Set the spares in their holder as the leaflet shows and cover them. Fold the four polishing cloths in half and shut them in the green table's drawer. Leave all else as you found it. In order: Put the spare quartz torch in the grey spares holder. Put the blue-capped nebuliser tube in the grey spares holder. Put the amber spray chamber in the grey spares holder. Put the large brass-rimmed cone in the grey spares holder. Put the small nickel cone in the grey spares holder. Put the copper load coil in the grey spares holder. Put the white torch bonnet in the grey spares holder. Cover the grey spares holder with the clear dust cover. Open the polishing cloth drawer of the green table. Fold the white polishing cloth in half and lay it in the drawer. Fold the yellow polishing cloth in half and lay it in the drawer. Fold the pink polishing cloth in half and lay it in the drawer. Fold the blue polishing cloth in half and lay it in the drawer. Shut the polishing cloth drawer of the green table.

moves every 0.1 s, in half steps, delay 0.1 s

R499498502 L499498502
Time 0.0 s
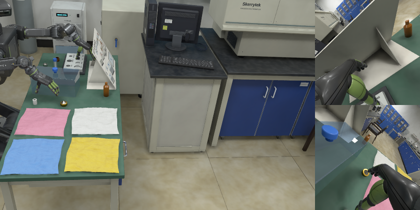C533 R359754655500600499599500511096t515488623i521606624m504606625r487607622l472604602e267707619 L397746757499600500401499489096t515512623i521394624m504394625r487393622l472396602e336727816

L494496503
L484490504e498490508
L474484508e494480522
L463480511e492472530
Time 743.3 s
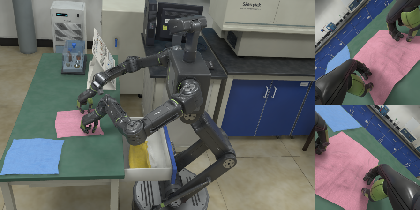C533 R419770639504600501403504476016t515533624i524566626m507562625r490540566l479539560e481726711 L434773593504600500600496501017t515468624i525433627m506439625r490460566l479461559e496717526

R539504504 L530506504i499508498
R539502504i499495499 L529504503i499508498
R539502504i500499500m499499500 L529504503
R537502503i500502501 L529504503i499504499
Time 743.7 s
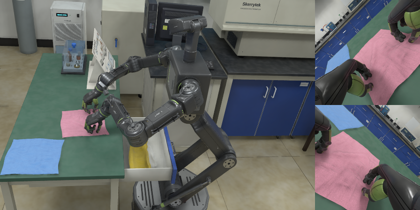C533 R427771640505600501403505476013t515533624i523558625m507562625r490540566l479539560e484728714 L439773594505600500600495501014t515468624i524439625m506439625r490460566l479461559e497718525

R537502503i501503501 L529504503
R537504503 L530504501i499502499
R539504504i500501500m500498500 L530504501i499501500m501500501
R542504504 L529504503i500501500m501500501
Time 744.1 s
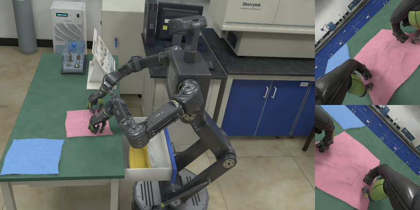C533 R434770641504600501403504476014t515533624i524563626m506562625r490540566l479539560e486729717 L445773594505600500600495501013t515468624i523441625m506439625r490460566l479461559e498719524

R540506503 L530504504i501498500
R540504503i500496499 L530506504i501497500
R540504503 L530506504
R535504504i499495499 L529506503i500498501m500503499
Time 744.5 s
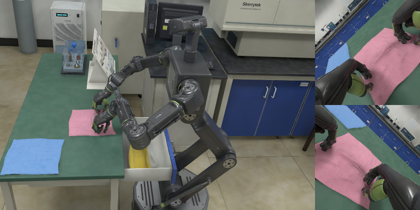C533 R441771642504600501403504476015t515533624i524564626m506561625r490540566l479539560e489730719 L449773595505600500600495501014t515468624i524440625m507436626r490460566l479461559e500720523

R530504504m501500500 L525504501m499504499
R524504502i499495499 L521504500m499504499
R518504501 L514504499m499504499
R512504500 Li500503499m500501500
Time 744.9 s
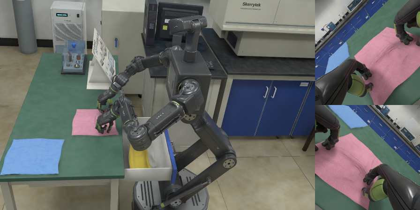C533 R447771642504600501403504476013t515533624i523562626m507561625r490540566l479539560e491730721 L453773595505600500600495501015t515468624i524436626m506439625r490460566l479461559e501721522

Ri500500499 Lm500499500
Ri500502500m499499500 Li499506498
Ri501503501
Li499506499
